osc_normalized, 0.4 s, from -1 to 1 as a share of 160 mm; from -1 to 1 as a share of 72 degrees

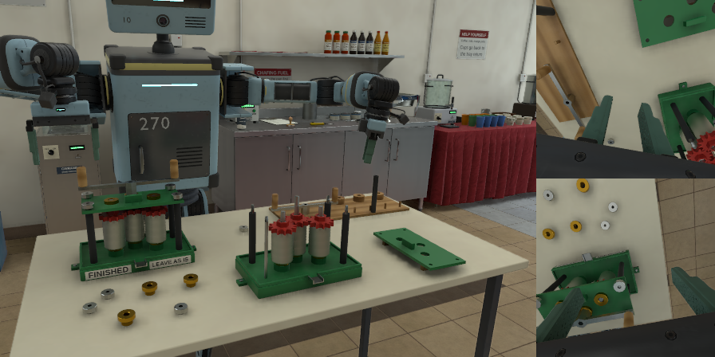R 442 -303 327, 0 1 -100, -1 -100 -1, 110. L 433 521 257, -7 -13 -99, 86 -51 0, 34. Base. Camera 1473 -272 540, -88 39 -27, 40 91 1

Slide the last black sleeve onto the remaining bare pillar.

[0.000, 0.000, 0.000, 0.000, 0.000, 0.000, -1.00, -0.393, 0.413, -0.117, -0.034, 0.018, 0.000, 0.39, 0.000, 0.000, 0.000]
